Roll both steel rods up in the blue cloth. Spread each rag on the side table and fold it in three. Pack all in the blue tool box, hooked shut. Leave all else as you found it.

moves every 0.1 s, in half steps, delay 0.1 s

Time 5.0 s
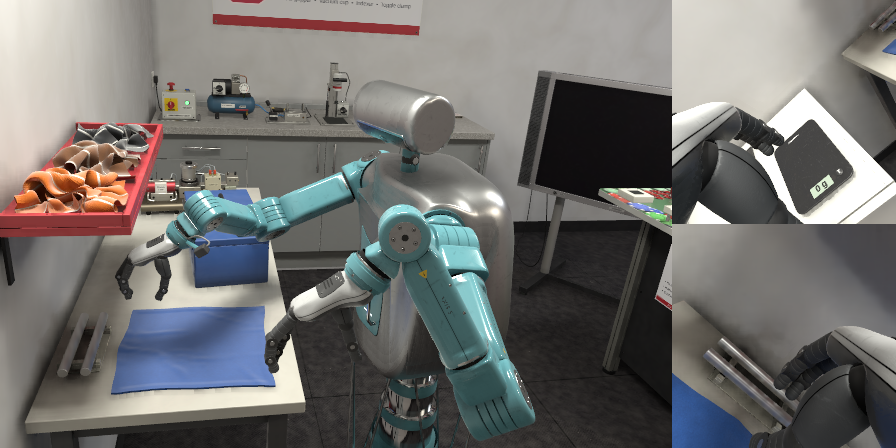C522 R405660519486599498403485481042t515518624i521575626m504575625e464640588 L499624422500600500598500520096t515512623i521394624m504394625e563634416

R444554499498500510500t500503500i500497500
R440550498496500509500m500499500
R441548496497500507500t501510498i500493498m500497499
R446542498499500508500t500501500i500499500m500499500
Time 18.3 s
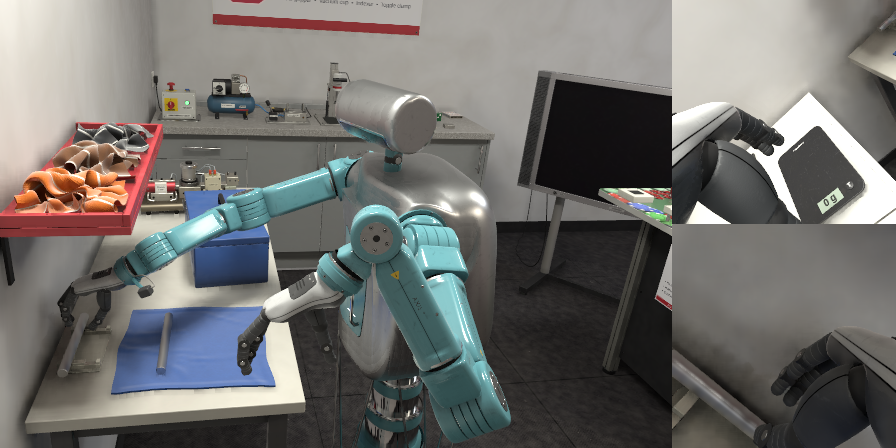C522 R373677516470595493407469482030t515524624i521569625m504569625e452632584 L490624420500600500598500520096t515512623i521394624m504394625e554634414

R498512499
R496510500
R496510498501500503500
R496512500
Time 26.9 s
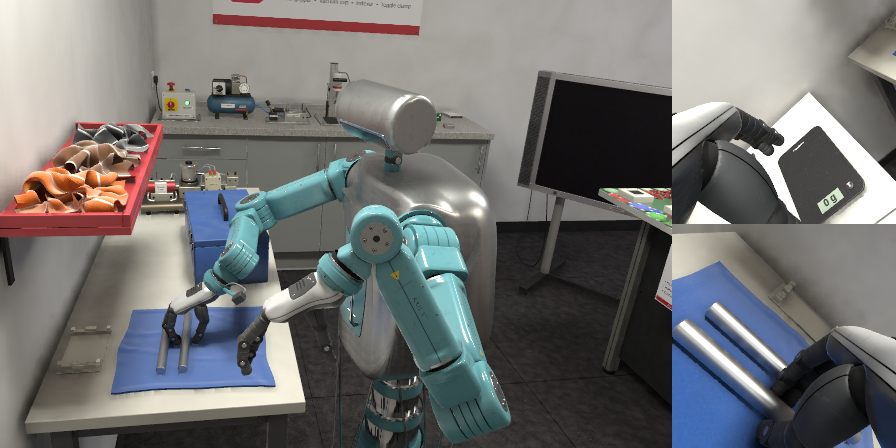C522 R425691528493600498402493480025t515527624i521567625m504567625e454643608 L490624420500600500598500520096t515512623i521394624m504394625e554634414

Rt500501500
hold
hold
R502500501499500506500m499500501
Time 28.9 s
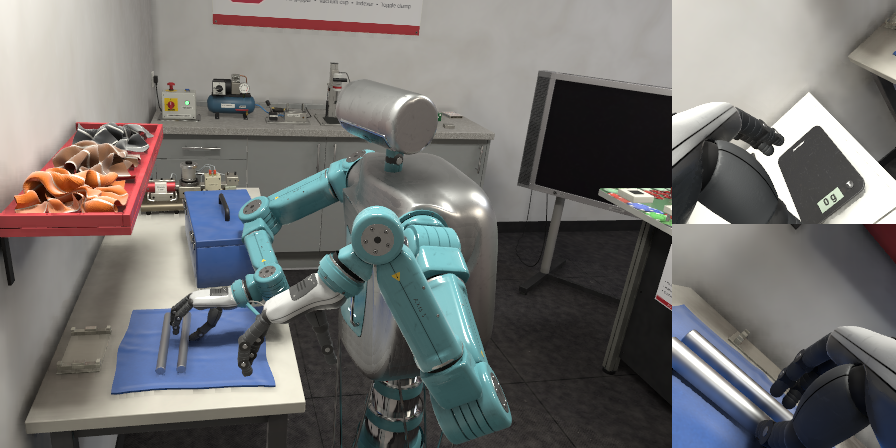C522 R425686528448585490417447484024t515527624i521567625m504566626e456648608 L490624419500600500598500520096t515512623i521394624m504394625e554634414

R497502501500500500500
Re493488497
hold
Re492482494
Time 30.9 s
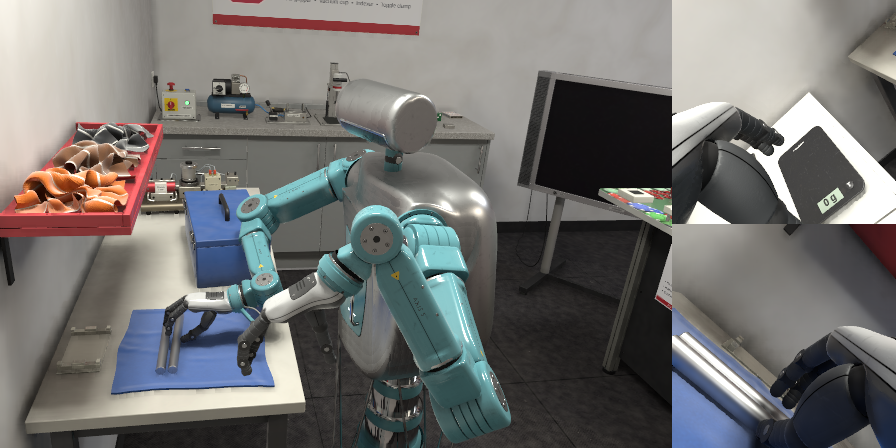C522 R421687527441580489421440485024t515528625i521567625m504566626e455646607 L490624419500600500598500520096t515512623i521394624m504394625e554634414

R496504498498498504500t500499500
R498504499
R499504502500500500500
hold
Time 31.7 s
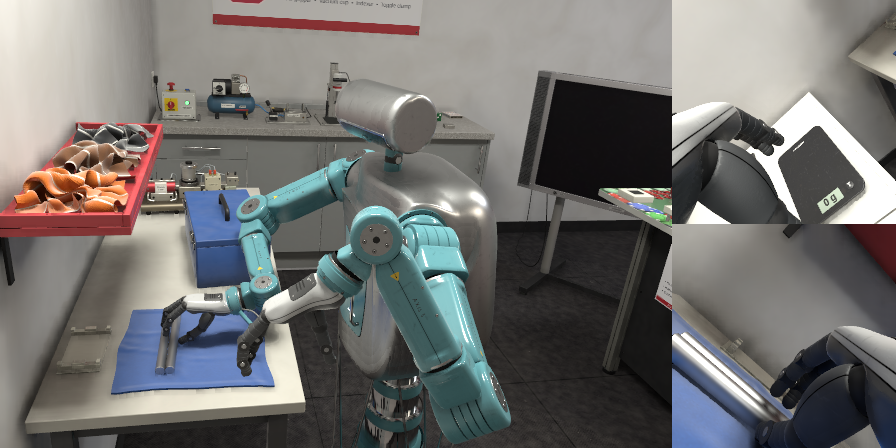C522 R420688527440579488423438484025t515526625i521567625m504566626e455646606 L490624419500600500598500520096t515512623i521394624m504394625e554634414

R502498501t500501500e508512506 L501494503
R502486501e538538519 L501482503e500486500
R505472502500500500500e566552525 L501466503e501470503
R499498502 L501498503
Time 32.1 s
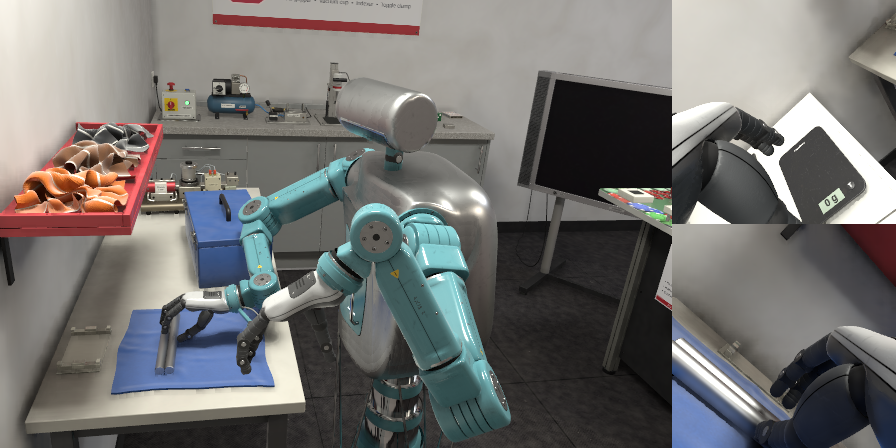C522 R419686526439579488423438485024t515527625i521567625m504566626e457647607 L490624419501600500598499520096t515512623i521394624m504394625e554633414

R497498501500500500500
hold
L497500503
hold
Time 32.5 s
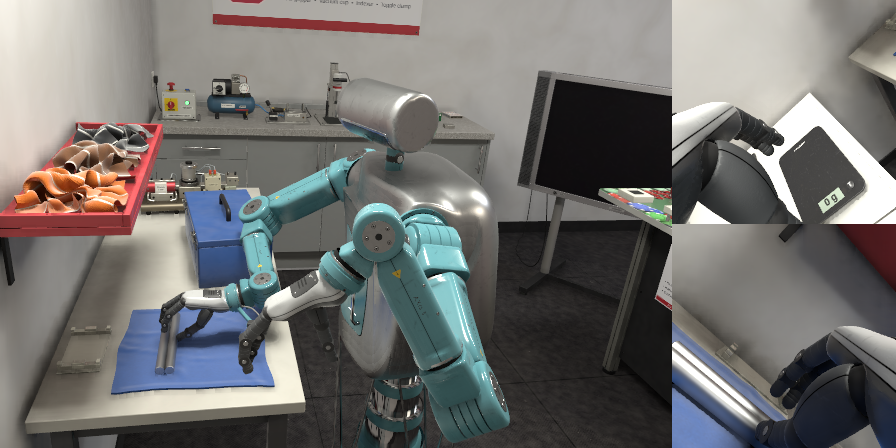C522 R419685526439578488423438485024t515527625i521567625m504566626e456647607 L491623419500600500598500520096t515512623i521394624m504394625e553634414

R497502501500500500500
Re495490496
hold
Re490482493
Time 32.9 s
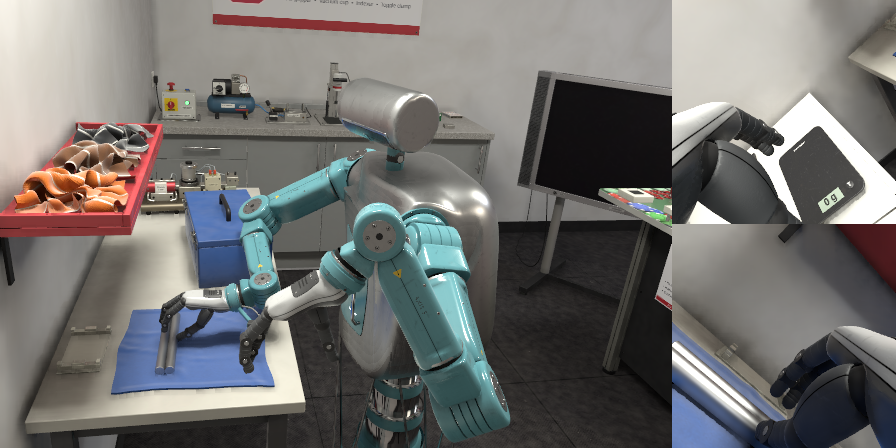C522 R419685526438578488424437485024t515527625i521567625m504566626e456646607 L491623420500600500598500520096t515512623i521394624m504394625e553634414

hold
hold
hold
hold
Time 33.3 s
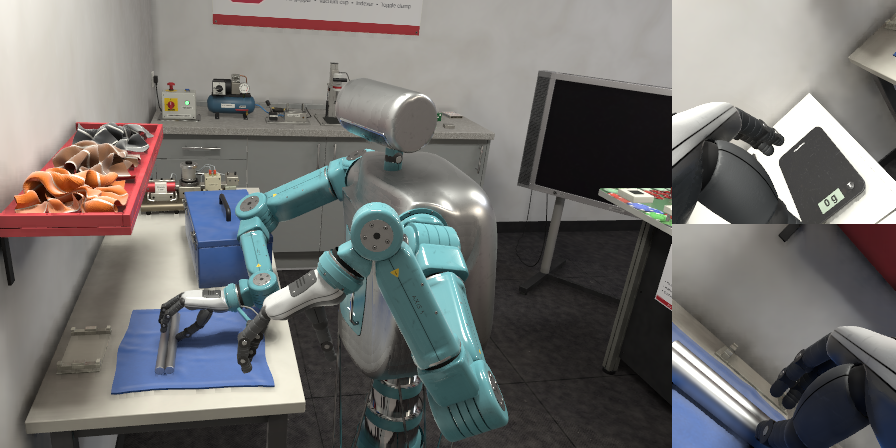C522 R419685526439578488423437485024t515527625i521567625m504566626e455644606 L490623420500600500598500520096t515512623i521394624m504394625e553634414

R500490500502500496500
R500476500501500492500
R498464499501500487500
R496460498503500484500
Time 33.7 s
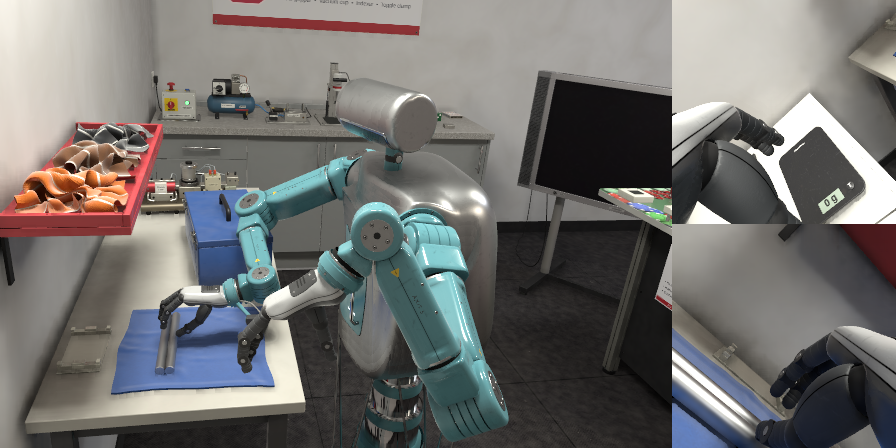C522 R419682527442581488421441484024t515527625i521567625m504566626e454643607 L490623420500600500598500520096t515512623i521394624m504394625e553633414

R496458500504500480500
R493462501506500476500e485464504
R492466503506500476500e485464504
R489470504504500476500e489468506
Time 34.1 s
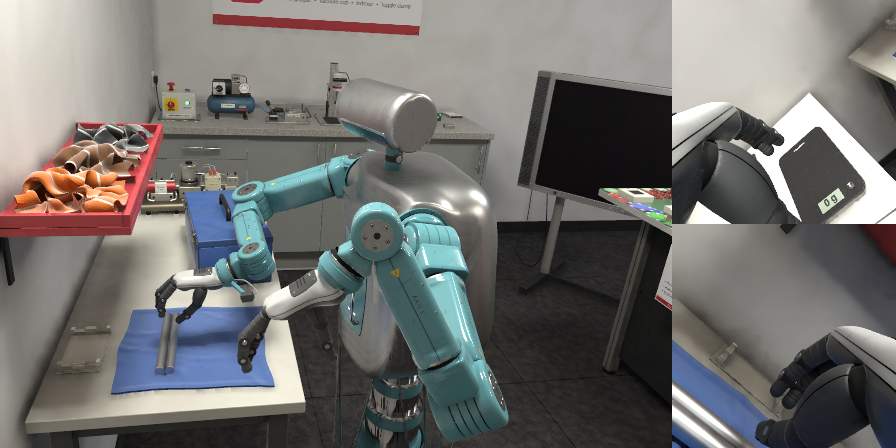C522 R418674527455589491413454483024t515527625i521567625m504566626e451637608 L490623420500600500598500520096t515512623i521394624m504394625e553634414

R484474511505500474500
R479478517505500474500
R474482524505500478500
R475488526503500484500
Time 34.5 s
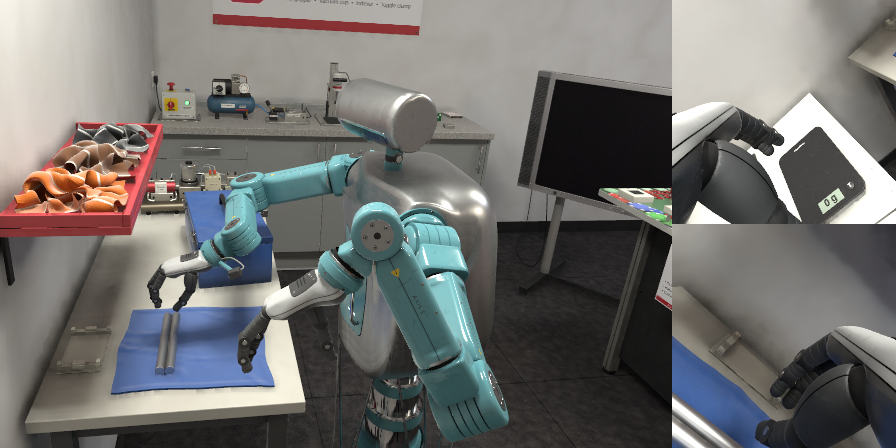C522 R415669529472596494406471481024t515527625i521567625m504566626e449631610 L490623420500600500598500520096t515512623i521394624m504394625e553634414

R479492523501500487500
R486496518501500492500
R493498510
hold
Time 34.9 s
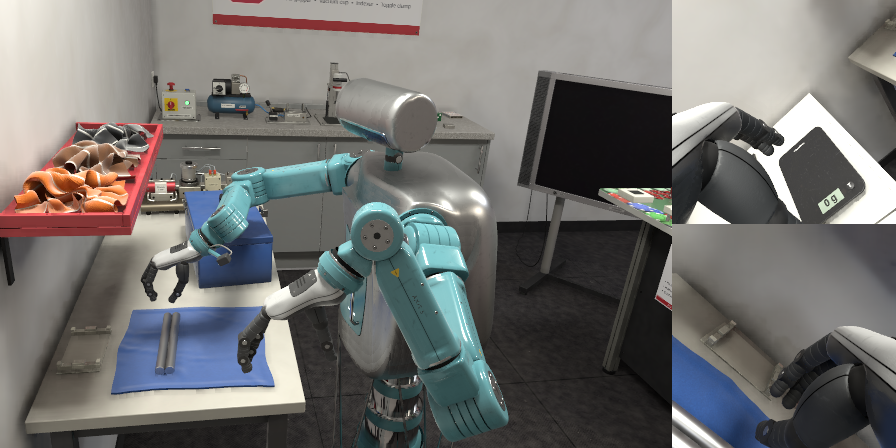C522 R412668534480598496404479481024t515527625i521567625m504566626e449628614 L490623420500600500598500520096t515512623i521394624m504394625e553634414

R500500500
hold
R500500500
R500490500e510516498 L502490501e500492500
R500472500e522528494 L502474501e502476501
R502458501e531526490 L502458501e504458502
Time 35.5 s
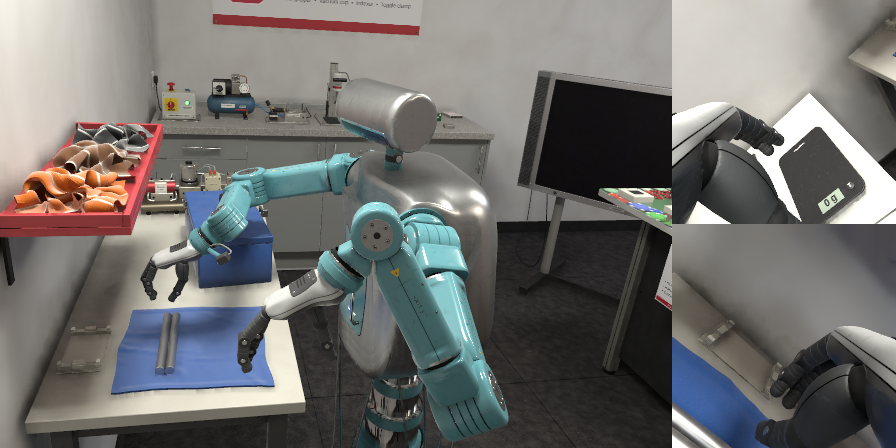C522 R412667534479598496404479481024t515527625i521567625m504566626e450629615 L490622420500600500598500520096t515512623i521394624m504394625e553633414

R502448501e533516484 L502448501499500502500e505446498
R500448500e530506482 L500448500e507446499
R498456499e527498483 L500454500e504450500
R500462500e527496483 L500458500e504454500
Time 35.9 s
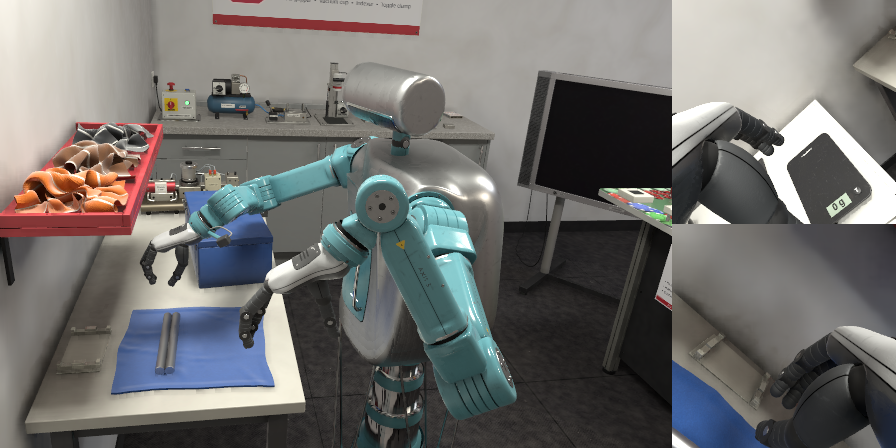C522 R412656534480598496404479481024t515527625i521567625m504566626e456632612 L491612420499600500598501520096t515512623i521394624m504394625e554622414

R500464500e530498482 L498462499e504456500
R500468500e534502478 L498468499e504462502
R498482499e536510477 L498480499501500498500e502476505
Re528516482 L498494499
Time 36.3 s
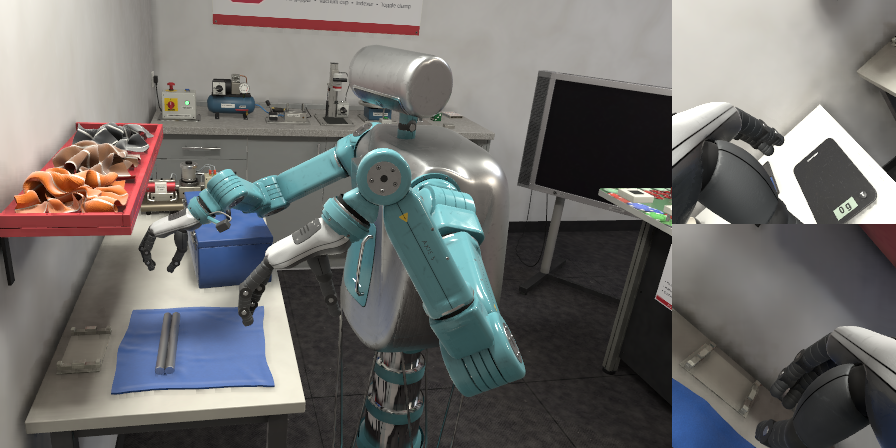C522 R412648534480598496404479481024t515527625i521567625m504566626e462632608 L490604420500600500598500520096t515512623i521394624m504394625e555613414

hold
hold
hold
hold
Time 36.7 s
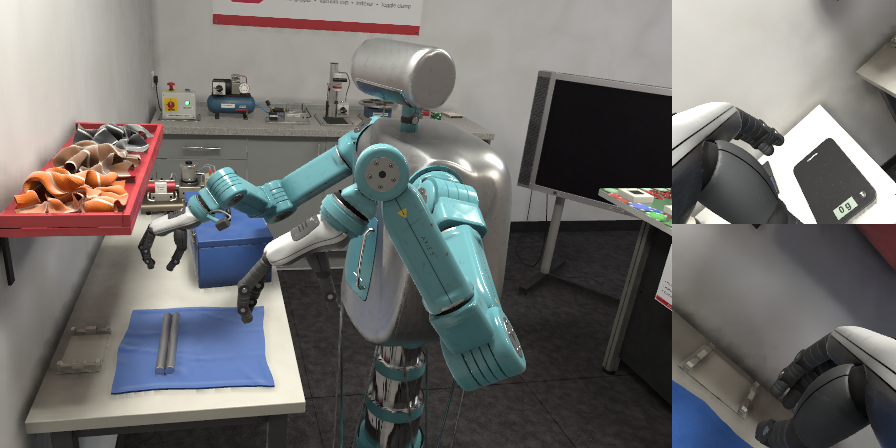C522 R411648534480598496404479481024t515527625i521567625m504566626e466634605 L490603420501600500598499520096t515512623i521394624m504394625e555612415

Re490488507
Re479468519 L500500500
Re468450528
Re468442528
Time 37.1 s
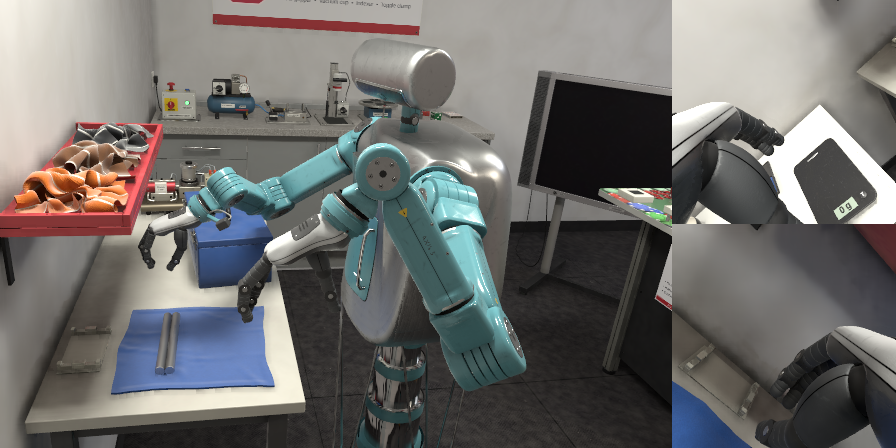C522 R412648534479598496404479481024t515527625i521567625m504566626e464631607 L490603420500600500598500520096t515512623i521394624m504394625e555612415

Re470440524
Re473438521
Re478442516
hold
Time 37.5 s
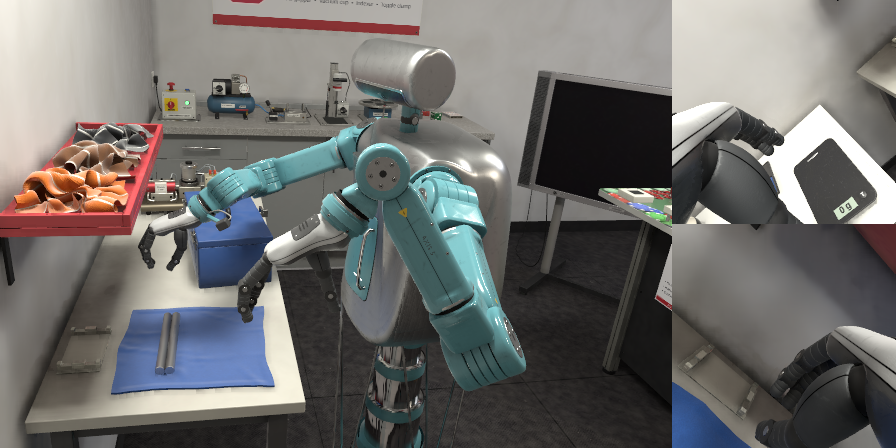C522 R412648534479598496404479481024t515527625i521567625m504566626e457619612 L490603420500600500598500520096t515512623i521394624m504394625e555612415

hold
hold
R499504502501500498500m501501500 L494510508t500499500i500501500m500501500e509500500
R499508502t500499500i500501500 L485522520t500494501i500506501m500507500e518498499
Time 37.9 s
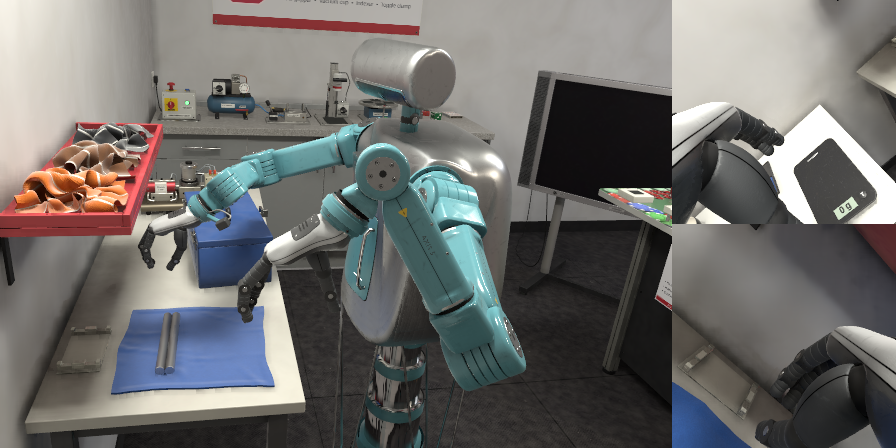C522 R412647534479598496404479481024t515527625i521567625m504566626e456615613 L490603420500600500598500520096t515512623i521394624m504394625e555612415

R497514503 L474536530t500489501i500511501m500512500e524494500
R495516502501500498500 L466546537t500485501i500514501m500512500e520496500
R494520504 L461556544t500487500i500512500m500512500e511500500
R494524504499500497500 L458560551t500488500i500511500m500512500
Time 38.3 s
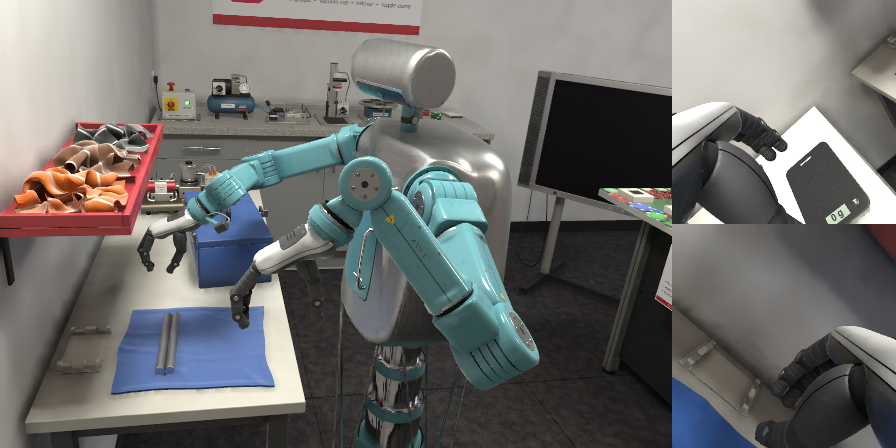C522 R411650535480598496404480481026t515526625i521567625m505567626e456615614 L485610425501600500598499520081t515501624i521406626m504404625e559611415

R493524506499500497500 L454558554t500488500i500511500m500512500
R494524508501500498500e502500505 L454558554t500486500i500512500m500512500e485486495
R492522508501500498500e502500505 L452556555t500488500i500512500m500512500e475484491
R490522507501500498500 L452556555t500490500i500512500m500512500e460496496
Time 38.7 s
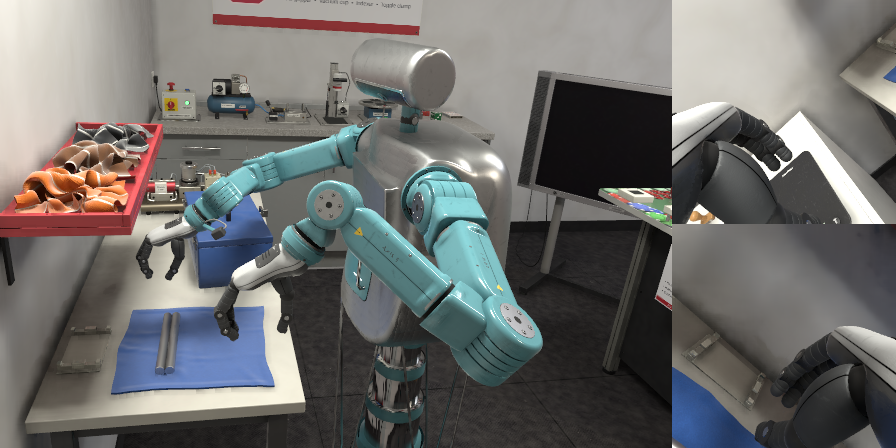C522 R410655536482598497404482481026t515526625i521568625m505567626e457617614 L476623436501600500598499520052t515486624i521420626m504419625e558608414

R492524508502500496500 L452554555t500492500i500506500m500507500e442534507
R492524509 L450552559501502503500t500498500i500506500m500505500e430560520
R490524509499500497500 L449550561t500497500i500503500m500504500e430560526
R490524509499498497500 L449550561t500498499i500503499m500501499
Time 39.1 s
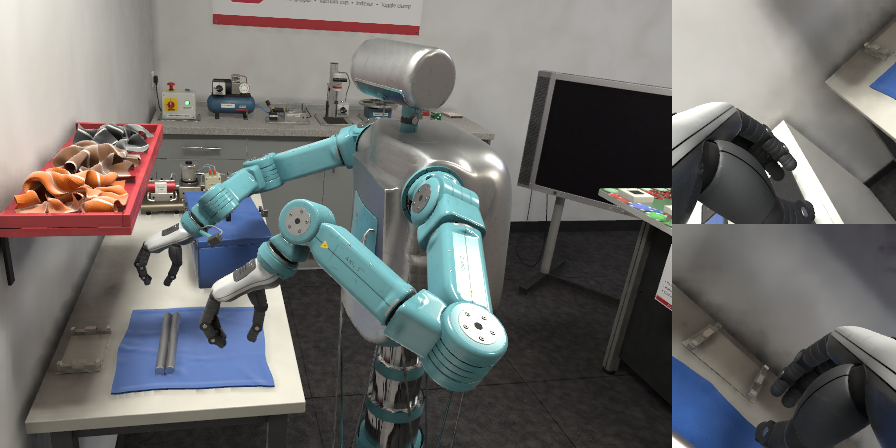C522 R408660537484599497403484481026t515526625i521568625m505567626e458618615 L466634448501600500598499520031t515476625i521430626m504430625e546613415

R491522511500500496500 L451548561499500502500t501490498i500507498m500504499
R491524511502500496500 L453546567498500504500t500499500i500501500m500501500
R489522510502500496500 L453542571t500494499i500504500m500503500
R488524512 L451540572t499503501i500496501m500499501
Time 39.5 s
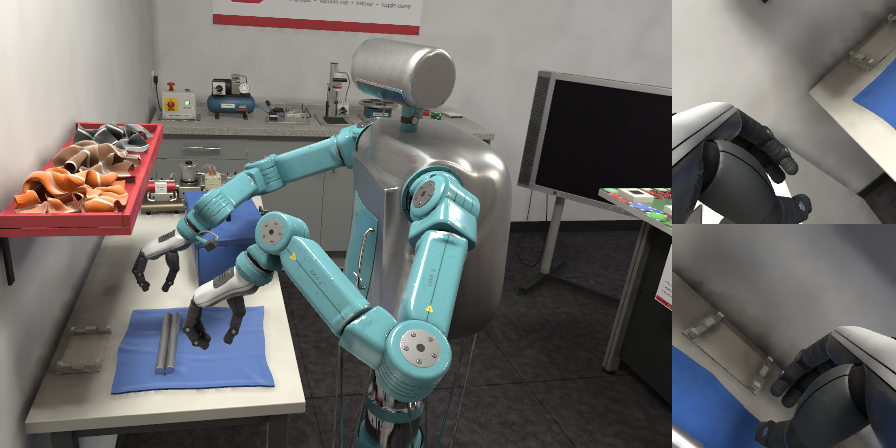C522 R406665539487599497403486481026t515526625i521568625m505567626e458620616 L456645461500600500598500520020t516470623i521436624m504433625e532625423

R487524514500500496500 L451540572501500503500
R487524514 L451542570500500504500
R485522513500500496500 L449542565i500499500
R486524511 L446542559t500501500
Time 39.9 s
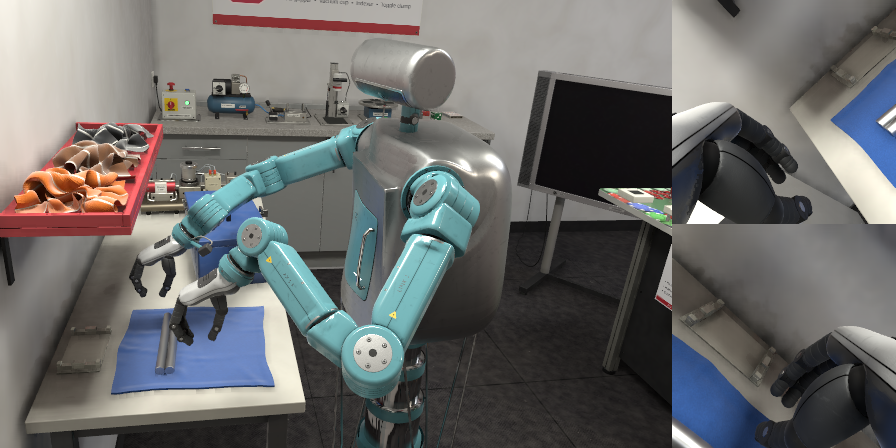C522 R403670542489599498403489481026t515526625i521568625m505567626e459621617 L445653477498600500598502520025t515473624i521433625m504433626e519634435

R484524511502500496500 L443544549499500502500
R484524511 L442546542
R485524509501500498500 L439548534
R485526509500500496500 L436550531
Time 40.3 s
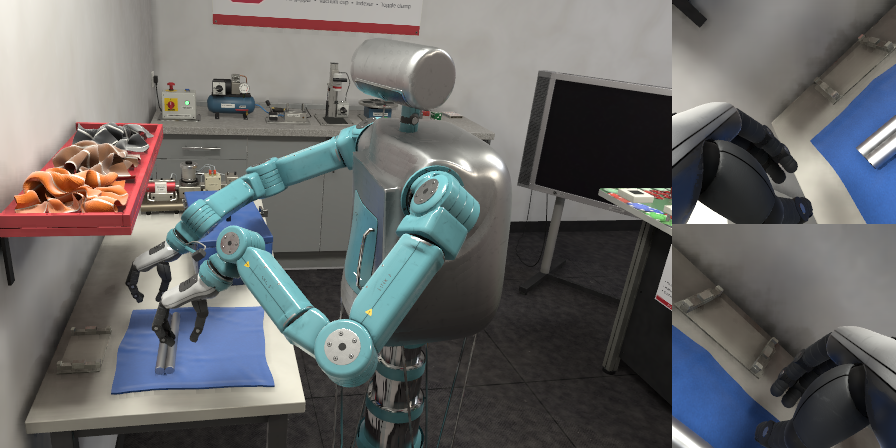C522 R401674544492600499402492480026t515526625i521568625m505567626e460622617 L435662487498600499598503520026t515473624i521433625m504433626e511638446

R483526510 L433552527
R483526510501500498500 L432554525
R481526509501500498500 L429556521
R482526507502500496500 L430554520
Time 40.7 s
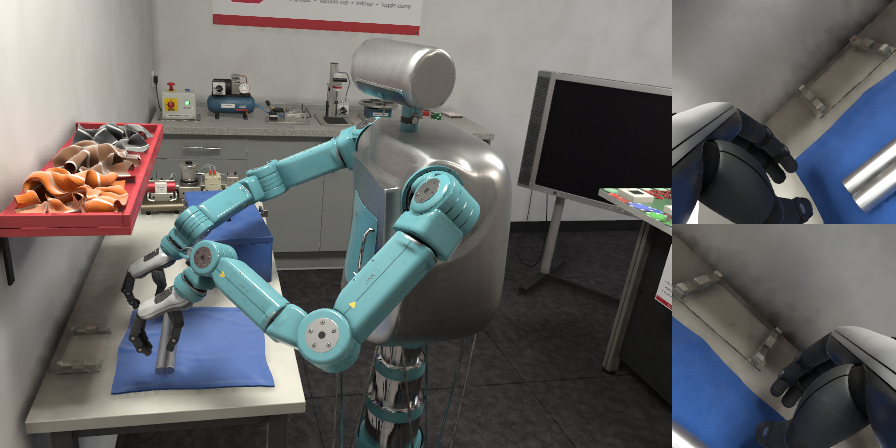C522 R397681547494600499402494480026t515526625i521568625m505567626e460623615 L419674494498600499598502520026t515474624i521433625m504433626e503640457

R482522505 L437550514501500503500
R488518503499500497500 L448540510
R492514503 L463528504
R493508501 L476518500
